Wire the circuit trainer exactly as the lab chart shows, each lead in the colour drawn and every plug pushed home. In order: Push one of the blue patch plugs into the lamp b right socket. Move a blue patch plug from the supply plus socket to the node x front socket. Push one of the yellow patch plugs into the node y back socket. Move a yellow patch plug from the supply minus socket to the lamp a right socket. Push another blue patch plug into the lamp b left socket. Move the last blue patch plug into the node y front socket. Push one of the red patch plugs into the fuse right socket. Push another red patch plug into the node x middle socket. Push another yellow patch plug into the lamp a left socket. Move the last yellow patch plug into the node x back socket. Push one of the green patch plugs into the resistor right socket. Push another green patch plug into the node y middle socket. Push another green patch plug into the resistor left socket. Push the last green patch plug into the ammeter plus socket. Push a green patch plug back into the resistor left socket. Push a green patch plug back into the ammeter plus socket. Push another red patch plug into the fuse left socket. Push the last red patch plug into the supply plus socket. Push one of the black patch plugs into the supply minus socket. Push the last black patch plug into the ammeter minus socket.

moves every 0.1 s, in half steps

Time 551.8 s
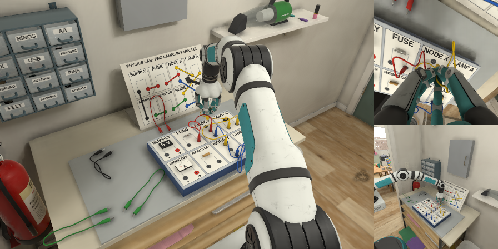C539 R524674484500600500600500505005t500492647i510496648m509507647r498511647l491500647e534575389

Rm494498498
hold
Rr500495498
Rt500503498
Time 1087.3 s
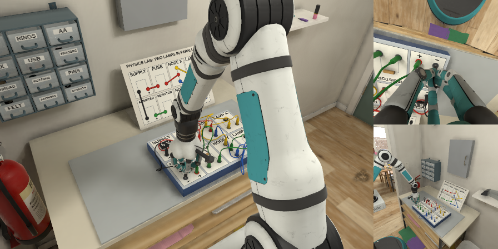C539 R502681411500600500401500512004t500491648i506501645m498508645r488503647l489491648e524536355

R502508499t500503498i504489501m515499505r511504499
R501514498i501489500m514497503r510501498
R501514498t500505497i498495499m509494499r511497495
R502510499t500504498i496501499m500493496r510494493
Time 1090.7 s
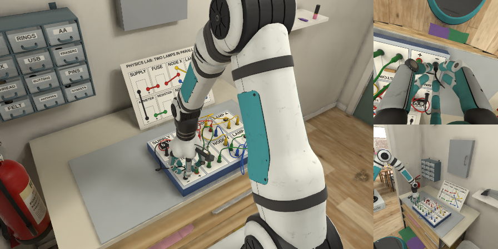C539 R502678411500600500401500512033t500476646i523492647m514519647r485520647l477493647e525534353

R502444499
R500442500
R502430499
R501424498
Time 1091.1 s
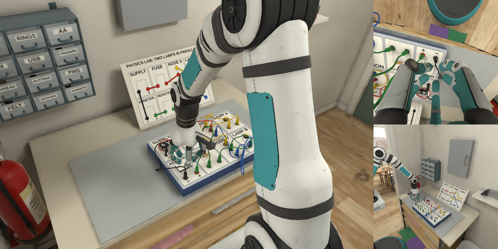C539 R502665411500600500401500512033t500476646i523492647m514519647r485520647l477493647e528529345

R501448498
R502482499
hold
hold
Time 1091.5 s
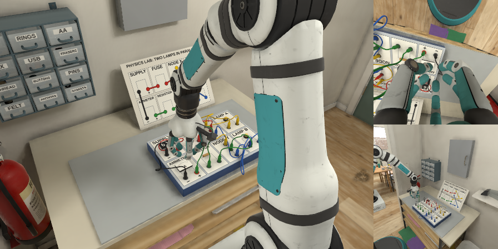C539 R502659411500600500401500512033t500476646i523492647m514519647r485520647l477493647e530527341

R502472499t500500498i531490506m500501492r500500492l469490506
R503444497t500497489i590471482m504506489r496505489l410471482
R507420494t500491488m505508488r495507488
R514410490t500488494m508510497r493510497
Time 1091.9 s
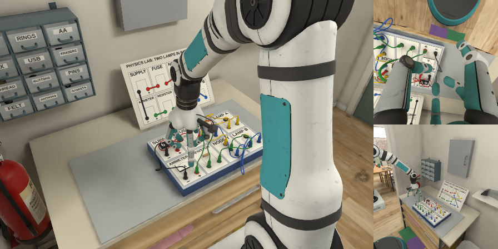C539 R502649410500600500401500512038t500473637i592470644m516522636r484522636l409471644e532524335

R526406480t500487504i521493485m507510505r493510505
R536410471t500488510m507509510r493509510
R538422467t500490509m505506508r495506508l498499498
R538434467t500495505m504505506r496505506
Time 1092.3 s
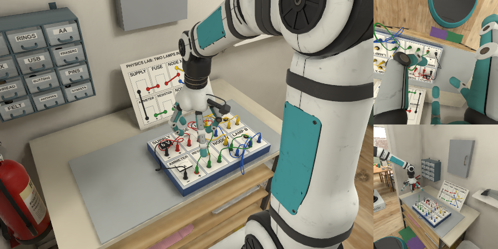C539 R508632406500600501401500512065t500459643i612463630m524533642r476533643l388464629e539520320

R535448470
R529460476
R517478487
R507492496t500499500
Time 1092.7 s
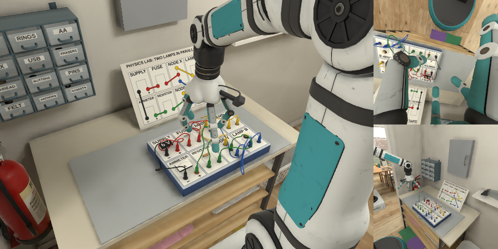C539 R514621400500600501401500512074t500456647i612463629m527536647r473537647l387464629e542519310

hold
hold
hold
hold
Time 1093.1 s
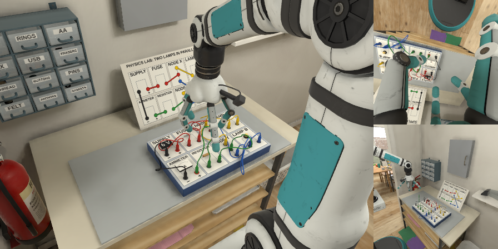C539 R514621400500600500401500512074t500455647i612463629m527536647r473537647l387464629e542519310

hold
hold
hold
hold
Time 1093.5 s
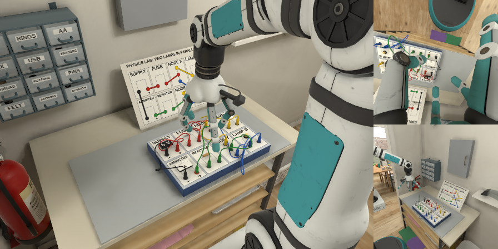C539 R514621400500600500401500512074t500455647i612463629m527536647r473537647l387464629e542519310

hold
hold
hold
hold
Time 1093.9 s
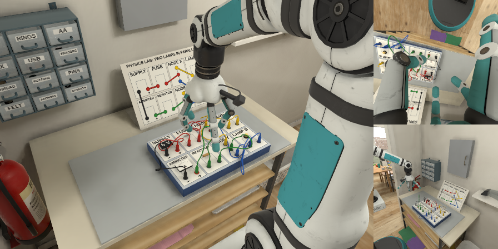C539 R514621400500600500401500512074t500455647i612463629m527536647r473537647l387464629e542519310

done
